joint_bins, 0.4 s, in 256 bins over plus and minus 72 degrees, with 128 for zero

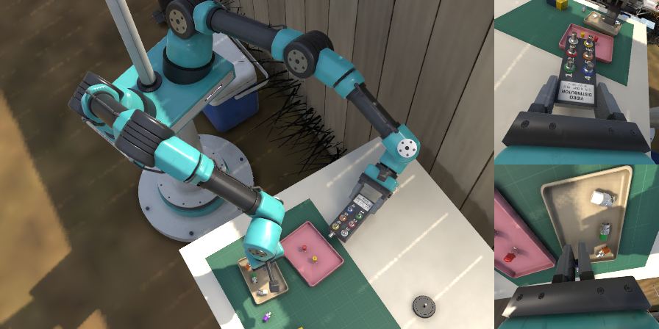R joints -5 50 86 -27 49 -133, 714 -233 41, -1 0 -100, -39 -92 1, 9. L joints 0 71 40 47 75 74, 818 74 67, 0 -91 -42, -100 0 -1, 60. Camera 1122 -541 1585, -37 29 -88, 74 67 -10

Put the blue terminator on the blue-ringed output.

126 127 117 149 141 143 1 128 128 128 128 128 128 135
